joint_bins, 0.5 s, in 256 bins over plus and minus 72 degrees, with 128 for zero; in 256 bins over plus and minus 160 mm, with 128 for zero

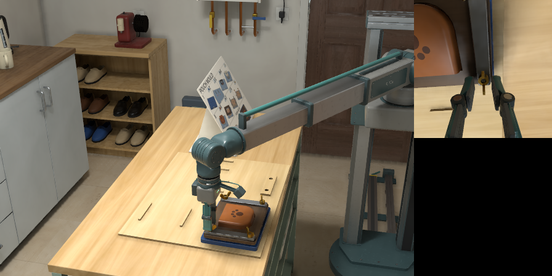R joints 35 89 260 259 0 -89 59, 851 -563 71, 0 0 -100, 100 -7 0, 26. Torso joints 676. Base. Camera 2163 -218 996, -87 -23 -43, -25 97 -2

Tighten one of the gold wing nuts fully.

131 132 112 112 128 124 108 69 128 128 128 128
